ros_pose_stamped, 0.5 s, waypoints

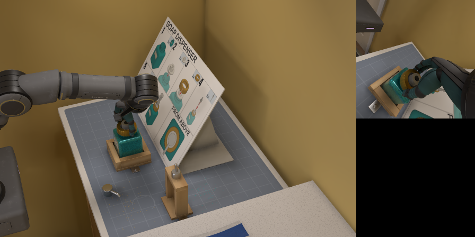R 491 -5 112, 0 0 -100, -18 98 1, 50, tips 13 7 104, 20 70 105, 6 70 105. Base. Camera 230 -1149 1069, 27 73 -63, 94 -35 -1
pose: {position: {x: 0.4906, y: -0.0053, z: 0.1119}, orientation: {x: 0.090, y: -0.996, z: -0.002, w: 0.001}}
gripper: {position: 0.0501}
thumb: {thumb_x: 0.0127, thumb_y: 0.0070, thumb_z: 0.1045}
index: {index_x: 0.0201, index_y: 0.0695, index_z: 0.1051}
middle: {middle_x: 0.0056, middle_y: 0.0698, middle_z: 0.1049}
base: {forward: 0.0000, left: 0.0000, turn_left: 0.000}

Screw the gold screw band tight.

pose: {position: {x: 0.4910, y: -0.0047, z: 0.1116}, orientation: {x: -0.416, y: -0.909, z: 0.001, w: 0.002}}
gripper: {position: 0.0349}
thumb: {thumb_x: 0.0135, thumb_y: 0.0267, thumb_z: 0.1025}
index: {index_x: 0.0187, index_y: 0.0589, index_z: 0.1043}
middle: {middle_x: 0.0054, middle_y: 0.0589, middle_z: 0.1030}
base: {forward: 0.0001, left: 0.0001, turn_left: 0.000}
